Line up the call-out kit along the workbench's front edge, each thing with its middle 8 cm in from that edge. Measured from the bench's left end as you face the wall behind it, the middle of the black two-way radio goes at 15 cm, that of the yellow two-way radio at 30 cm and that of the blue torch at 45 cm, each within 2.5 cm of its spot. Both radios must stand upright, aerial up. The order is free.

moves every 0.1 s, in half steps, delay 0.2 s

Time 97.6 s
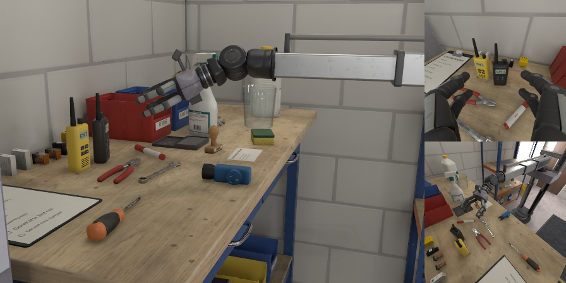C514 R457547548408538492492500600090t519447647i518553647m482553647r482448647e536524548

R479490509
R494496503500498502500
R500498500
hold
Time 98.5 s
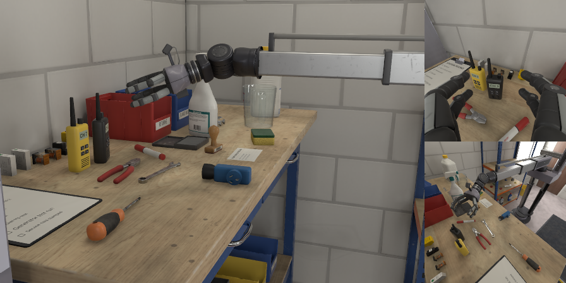C514 R450544552407533486485500599090t519447647i518553647m482553647r482448647e532524554

R500548500e500542498
R500558500e498546498
R500558500e498546498
R500552500e500546498
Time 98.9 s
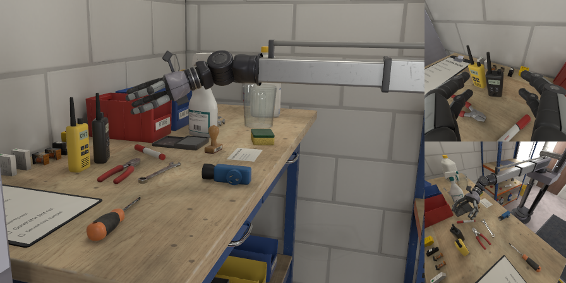C514 R450552552407534486485500599090t519447647i518553647m482553647r482448647e531532553

R500552500e500546498
R500550500e500544500
R500542500e502546500
R500526500e504534499
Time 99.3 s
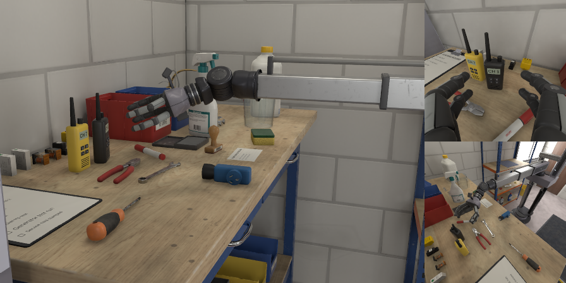C514 R450562552407535486485500599090t519447647i518553647m482553647r482448647e531542553

hold
hold
hold
hold
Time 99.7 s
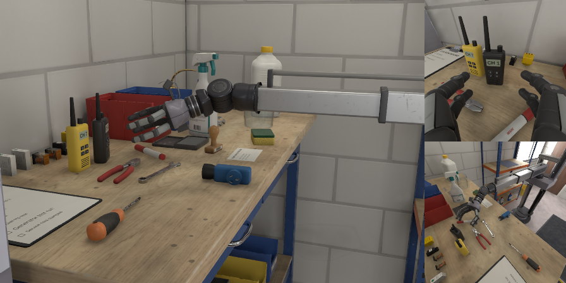C514 R450567552407533486485500599090t519447647i518553647m482553647r482448647e532546553

hold
R473502494500502500500t500505500i500496500m500496500r500504500
R444504488500506498500
R427506486i500495500m500496500r500504500
R428504488t500502500i500495500m500495500r500504500
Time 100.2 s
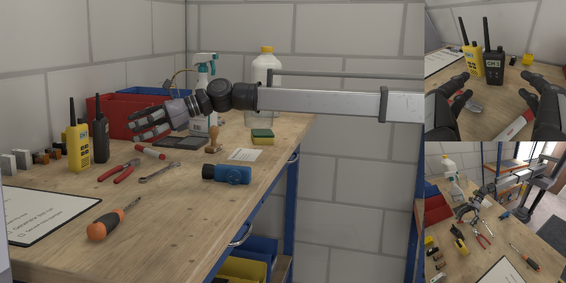C514 R447567551407534487486500599086t519450647i518552647m482551647r482449647e526546552

R438502491500502500500i500495500m500495500r500504500
R451502493t500502500i500495500m500495500r500504500
R471500496t500503500i500495500m500495500r500504500
Rt500503500i500495500m500495500r500505500
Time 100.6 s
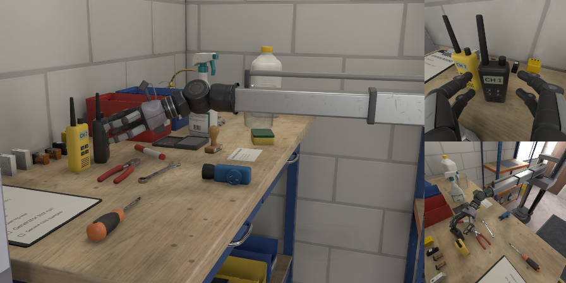C514 R432568549407534489488500599077t519453647i518546647m482546647r482454647e513547549

Rt500503500i500495500m500495500r500505500
Rt500504500i500495500m500495500r500505500
R500500500t500505500i500495500m500495500r500505500
Rt500505500i500495500m500495500r500505500
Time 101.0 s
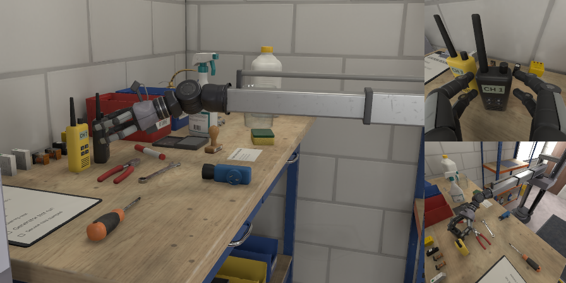C514 R430568549407535489488500599068t519456647i518540647m482540647r482459647e512547549

Rt500505500i500495500m500495500r500505500
Rt500505500i500495500m500495500r500505500
Rt500505500i500499500m500495500r500500499
Rt500505500m500500499
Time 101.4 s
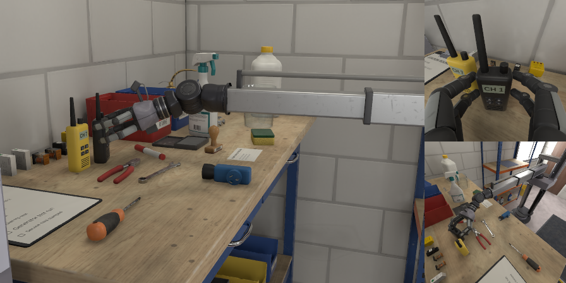C514 R430568549407534489488500599057t519462647i518536647m482535647r482464647e512547549

Rt500509498i500486497m500487497r500514497
Rt500520495i500470491m500471491r500531492
R500498500t500529490i500457483m500458483r500542484
R510486499499500506500t500529490
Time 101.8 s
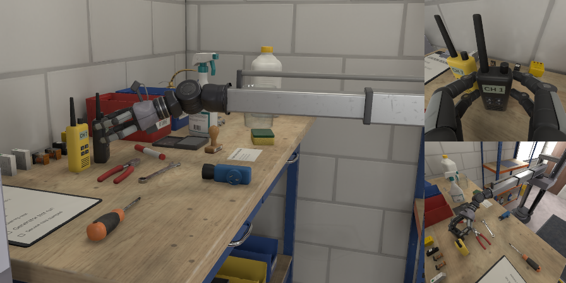C514 R430568549407535489488500599053t519465647i518534646m482533646r482465646e512547549

R521472495498500514500
R537456479497498521500
R547448459497498525500
R549456447497496521500
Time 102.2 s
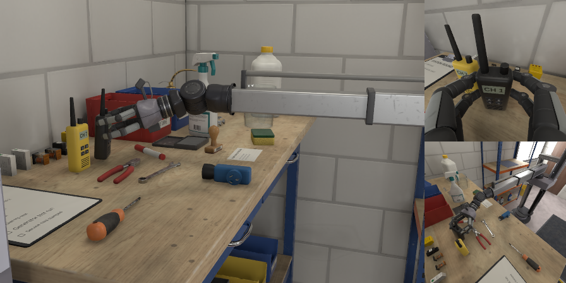C514 R434562547404526488488500599051t519466646i518533646m482532646r482466646e517547548

R542468443498496514500
R525482460
R510492482
hold
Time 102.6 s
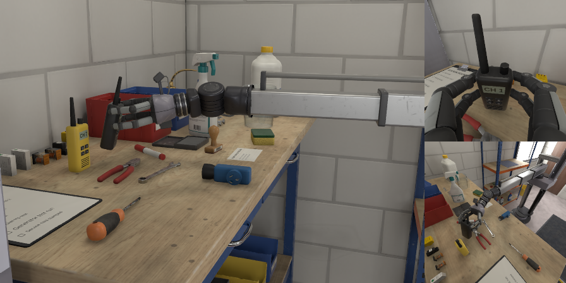C514 R442555536402515486486500599051t519466646i518533646m482532646r482466646e527546539

hold
R514496472500498502500
R530492441499496504500
R540492415499494504500
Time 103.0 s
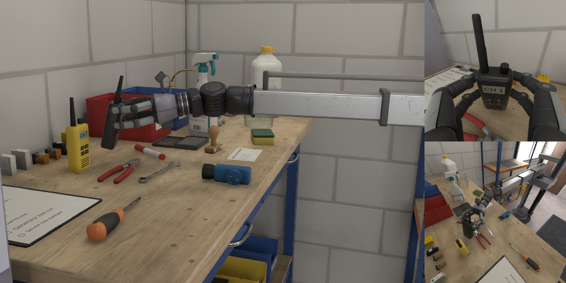C514 R443555534402514485485500599051t519466646i518533646m482532646r482466646e528546537

R543496405500492502500
R543498403500492502500
R543498403500494500500
R538500414500494500500
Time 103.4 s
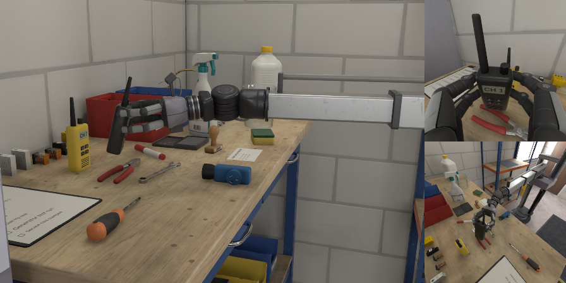C514 R452554515403513481480500598051t519466646i518533646m482532646r482466646e537546523

R532500427500494500500
R527500446500494500500
R523500452500494500500
R524498454500492500500
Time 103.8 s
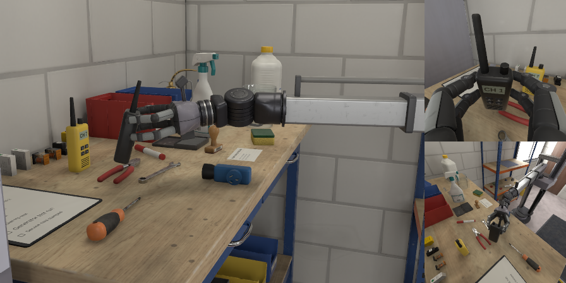C514 R459554499404513477477500597051t519466646i518533646m482532646r482466646e543546510

R527498450500492500500
R537500432500492500500
R545498417500490500500
R552498408500490500500
